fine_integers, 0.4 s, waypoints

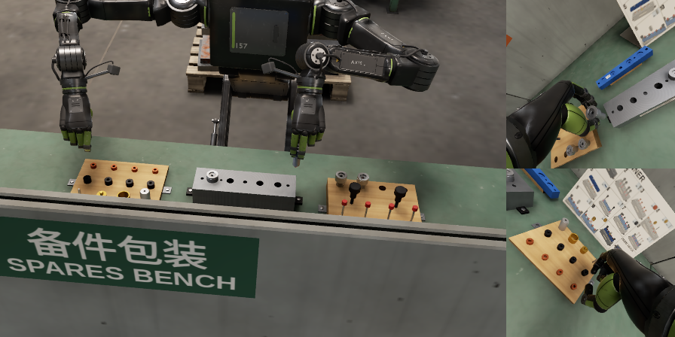R 454 -409 892, 0 0 -100, 96 27 0, 12, tips 17 28 106, 18 66 108, 6 43 74, -10 40 66, -22 39 60. L 487 130 969, -1 0 -100, -100 -1 1, 22, tips 15 -27 124, 24 -63 125, 7 -65 125, -10 -42 56, -22 -41 51. Base. Camera 1545 74 1869, -73 -3 -68, -8 100 4
45419,-40896,89209,-18985,-25017,81,1165,1726,2803,10626,1751,6601,10779,620,4333,7428,-965,4025,6640,-2151,3912,5964,48717,12957,96947,22275,-22045,-180,2171,1460,-2719,12438,2392,-6328,12538,672,-6453,12540,-996,-4236,5616,-2172,-4133,5071,0,0,0

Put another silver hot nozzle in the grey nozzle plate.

45380,-40929,89170,-18984,-25013,75,1160,1680,2808,10597,1713,6632,10805,614,4384,7417,-968,4027,6650,-2095,3907,5908,50527,-2640,95804,22174,-22022,-302,721,1774,-5455,11449,2162,-4841,12033,588,-4989,11928,-1046,-4187,5677,-2122,-4091,5152,-20,-26,-3
